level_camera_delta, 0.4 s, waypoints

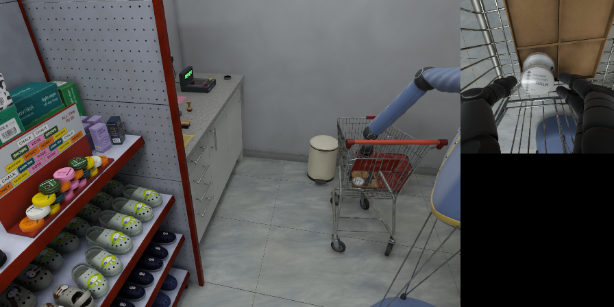R 793 1311 1695, -4 100 0, 96 4 -29, 78, tips 0 -51 176, 15 50 178, -15 50 178. Base. Camera 1803, -3 53 85, 100 5 0

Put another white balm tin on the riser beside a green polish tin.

R500500500500500500492t500505500i500496500m500496500 B500500500
